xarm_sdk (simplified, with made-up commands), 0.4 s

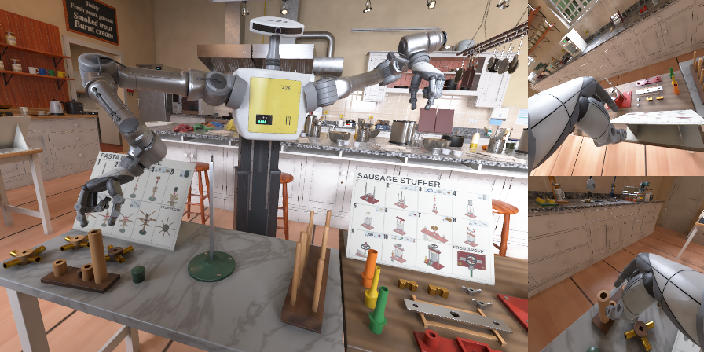R 477 -557 170, 50 -2 -87, -4 -100 0, 26, tips 14 21 134, 16 81 136, 7 47 80, -10 44 71. L 428 420 503, 0 0 -100, -100 0 0, 24, tips 14 -23 134, 17 -78 135, 7 -47 80, -11 -43 71. Base. Camera 1129 -313 471, -93 26 -27, 26 97 6
right.set_servo_cartesian([477.4, -557.3, 169.9, 179.8, -29.9, -2.5])
right.set_gripper_position(217)
right.move_thumb(13.7, 21.2, 134.3)
right.move_index(16.1, 80.6, 135.6)
right.move_middle(6.6, 47.0, 80.4)
right.move_ring(-10.2, 43.8, 71.2)
left.set_servo_cartesian([427.8, 419.9, 503.1, 179.8, 0.0, -90.0])
left.set_gripper_position(194)
left.move_thumb(14.0, -22.7, 133.9)
left.move_index(16.7, -78.0, 135.1)
left.move_middle(6.7, -47.0, 80.3)
left.move_ring(-11.1, -43.2, 71.2)
base.move(0.0, 0.0, 0.0)

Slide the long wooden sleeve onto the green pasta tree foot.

right.set_servo_cartesian([479.5, -558.3, 166.8, 179.8, -29.9, -2.5])
right.set_gripper_position(218)
right.move_thumb(13.5, 20.4, 134.6)
right.move_index(15.8, 80.8, 135.4)
right.move_middle(6.6, 47.0, 80.6)
right.move_ring(-10.2, 43.8, 71.3)
left.set_servo_cartesian([426.9, 419.9, 503.4, 179.9, 0.0, -90.0])
left.set_gripper_position(197)
left.move_thumb(14.0, -22.6, 134.3)
left.move_index(16.1, -78.6, 135.3)
left.move_middle(6.6, -47.3, 80.6)
left.move_ring(-11.2, -43.2, 71.3)
